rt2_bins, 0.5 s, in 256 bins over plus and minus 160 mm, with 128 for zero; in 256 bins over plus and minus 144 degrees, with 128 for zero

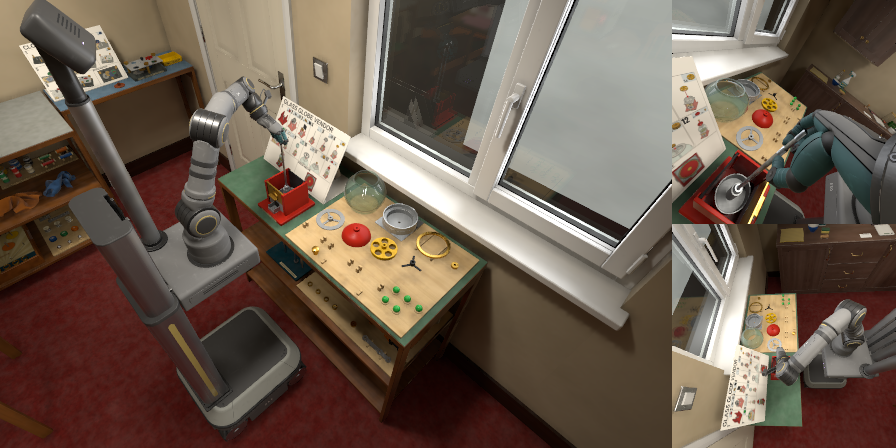R 456 116 1112, 21 -1 -98, 0 -100 1, 9, tips 14 24 91, 14 55 92, 5 36 62. Base. Camera -182 -845 1920, 47 49 -74, 73 -69 0

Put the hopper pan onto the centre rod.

0 136 119 174 128 128 128 226 128 128 128 128 128 128 128 128 128 128 128 128
